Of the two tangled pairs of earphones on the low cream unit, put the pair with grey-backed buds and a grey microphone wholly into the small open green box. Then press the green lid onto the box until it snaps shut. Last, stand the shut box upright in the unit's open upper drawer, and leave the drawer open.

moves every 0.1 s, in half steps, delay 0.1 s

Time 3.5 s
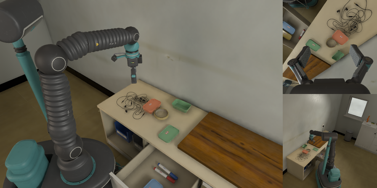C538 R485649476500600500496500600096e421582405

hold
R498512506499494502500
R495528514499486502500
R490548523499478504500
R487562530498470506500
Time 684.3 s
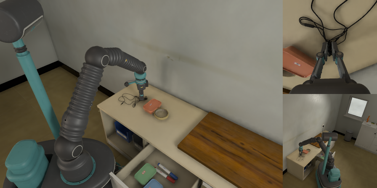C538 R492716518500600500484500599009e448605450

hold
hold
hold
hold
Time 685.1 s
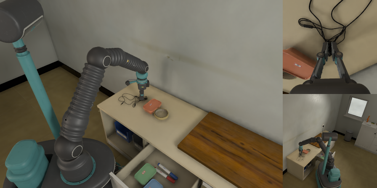C538 R493716518493600500490500600008e450606451

R503500502500520520500
R505498504500520520500
R503498502501524516500
R502500504501528511500
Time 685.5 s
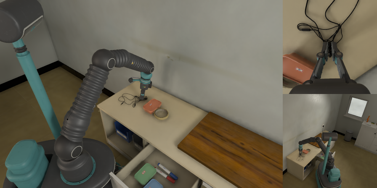C538 R493716519479598501505500600008e455610452

R502500504503530510500
R502502504503530510500
R503500502503530510500
R503500502503530510500
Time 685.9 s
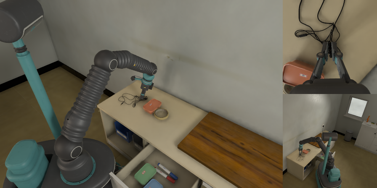C538 R494716520473596508527500596008e457610451

R503500502503530510500
R502500504504530508500
R502500504504530508500
R503500502504530508500
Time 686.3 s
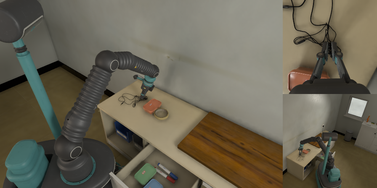C538 R494716521470594516548500588008e459610449

R503502502507530508500
R500500503507528508500
R502500501505518504500
R502502501502510501500
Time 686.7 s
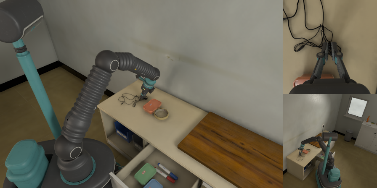C538 R494716521469591526565500576008e459609447

R502504501500506500500
R500504500500504500510
R500504500500502500508
hold
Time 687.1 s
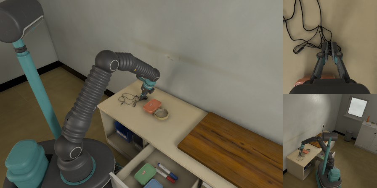C538 R495717521470591528568500574008e459608447

hold
hold
hold
hold
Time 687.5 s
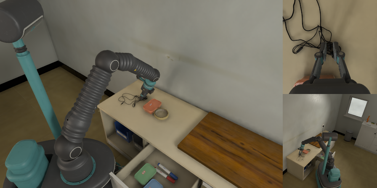C538 R495717521470591528568500574016e459609447

hold
R501498498
R501492498
R500486500
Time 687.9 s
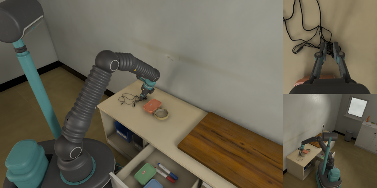C538 R495717521470591528568500574016e459609447

R500482500
R498478499
R498472499
R500468500
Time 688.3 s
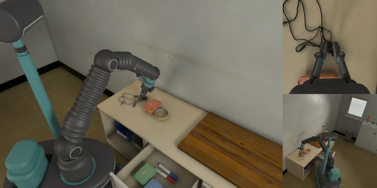C538 R495713521470591528568500574016e458607446

R502470501
R500476500
R500486500
hold
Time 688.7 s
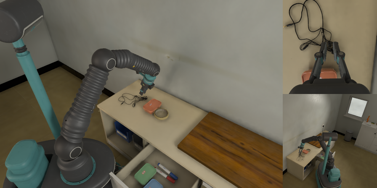C538 R495707521470591528568500574016e457605444

hold
hold
R497498498500492497540
R495494494499482492540
R492490491499472489540
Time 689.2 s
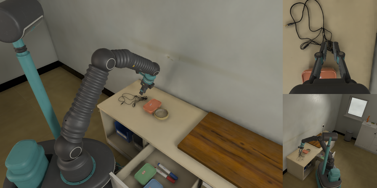C538 R495707521470592526565499576016e456605444

R490488490499466489540
R489488491497464488540
R489488491498464486540
R490490490498464486534
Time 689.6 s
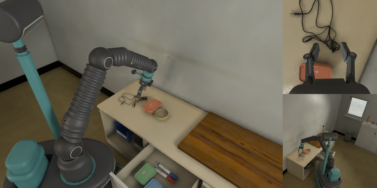C538 R492705519473595518544495590056e454604444

R490490490498464486500
R489488489497464488500
R489488489497464488500
R490488490498464486500
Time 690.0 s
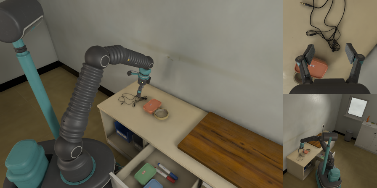C538 R490702517479597510519494598087e450602443

R490488493500464487500
R490488493500464487500
R490490490497464488500
R490488490497464488500
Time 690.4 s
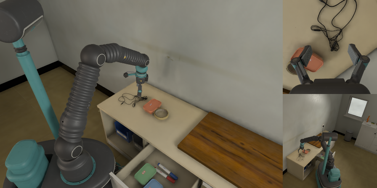C538 R488700515486599505492494599090e446599442

R490488490498464486500
R490488490498464486500
R490488490497466488500
R492490494497472490500
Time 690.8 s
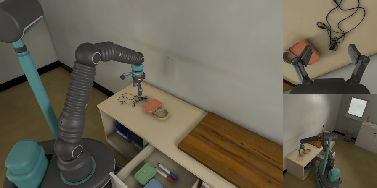C538 R486698513495600501465497594090e442597440

R495494496499480492500
R497496498
hold
hold
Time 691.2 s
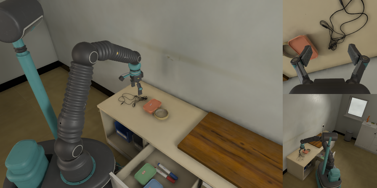C538 R485696512500600500454500589090e439595439

hold
R492504501500508500460
R483508502500518500460
R475510503500528500460
R469512504500534500500
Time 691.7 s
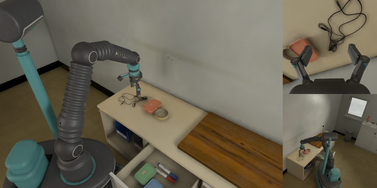C538 R483698512500600500462500593090e439595439

R466514504500536500500
R466514504502536501460
R466512504502536501460
R466514504500538500465
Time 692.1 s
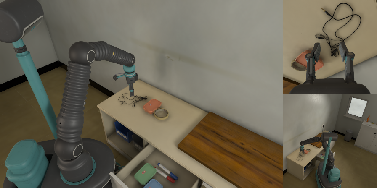C538 R476700513500600500488500599050e436594439

R466514504500538500500
R466514504500536500500
R466512504500536500500
R466514504500536500500
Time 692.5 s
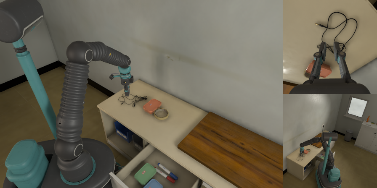C538 R469703515500600500515500599014e434594440

R466514504502536501500
R466518504502538501500
R468520503500538500500
R466524504500536500500
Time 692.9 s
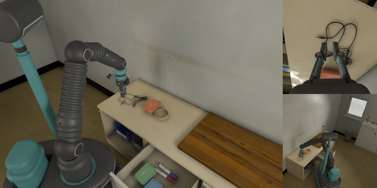C538 R462707515500600500541500591014e431594441

R468526506500536500500
R469526504500534500500
R476522502500528500500
R483518502502520501500
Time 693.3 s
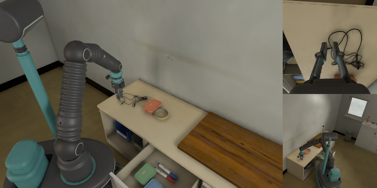C538 R455712516501600500563500578014e429595444

R492518501
R497522500
R500524500500500500500
R500522500
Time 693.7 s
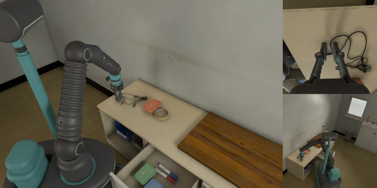C538 R453717517500600500568500574014e429596446

R500512500
hold
R500502500500500500486
hold
hold
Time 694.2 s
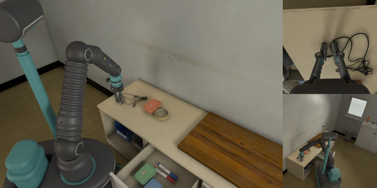C538 R453719517500600500568500574015e430597447

hold
hold
hold
hold
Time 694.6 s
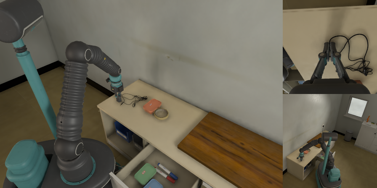C538 R453719517500600500568500574001e430597448

hold
R498498493
R493496487
R491496483500502500500
R491498483500504500500
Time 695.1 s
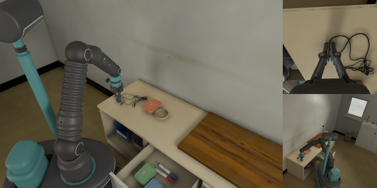C538 R453719515500600500568500574001e429597447

R491500483500506500500
R492502484500504500511
R496500489500502500500
hold
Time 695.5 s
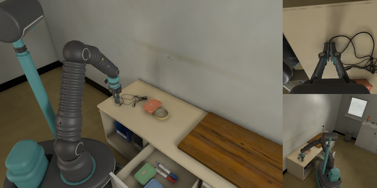C538 R451719512500600500570499572001e428595444

hold
R500498500
R500486500
R500474500
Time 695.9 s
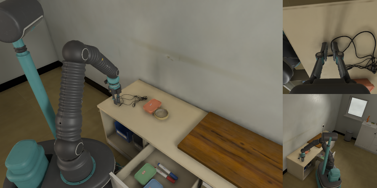C538 R451718511500600500570500571012e428595444

R500466500
R500466500
R500458500
R500454500
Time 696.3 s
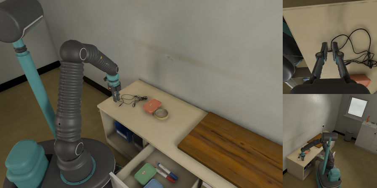C538 R451712511500600500570500571012e427593440

R500450500
R500458500
R500474500
R500490500
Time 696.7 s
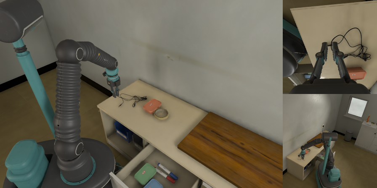C538 R451703511500600500570500571012e425590435

hold
hold
hold
hold
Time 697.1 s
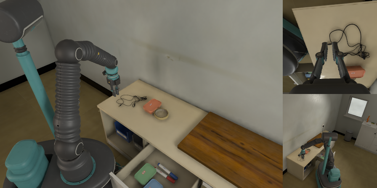C538 R451701511500600500570500571012e425590435

hold
hold
hold
R498496499500500500540
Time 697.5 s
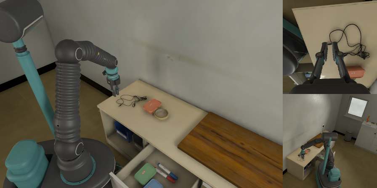C538 R451701511500600500570500571012e425590435

R489478494500496500540
R477456487500490500540
R465434480500486500540
R458422476500482500540
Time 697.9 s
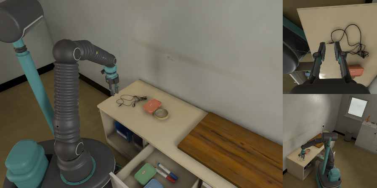C538 R448697510500600500568500573032e423588431

R457416474500482500540
R458420476499482502526
R466436479499486502500
R474454485499490502500
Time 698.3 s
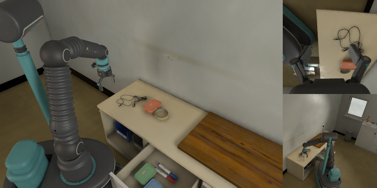C538 R439680505500600500558499581096e418584419

R486476492
R497492498500498500500
hold
hold
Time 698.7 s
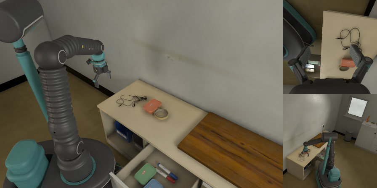C538 R436674503500600500554500584096e416583414

hold
hold
hold
hold
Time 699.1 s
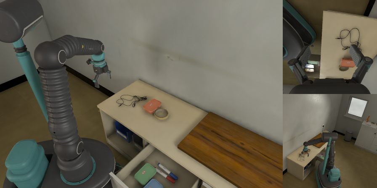C538 R436674503500600500554500584096e416583414

hold
hold
hold
hold
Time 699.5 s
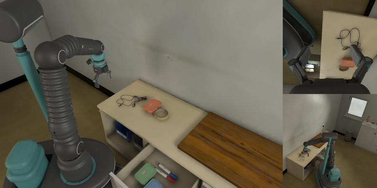C538 R436674503500600500554500584096e416583414

done
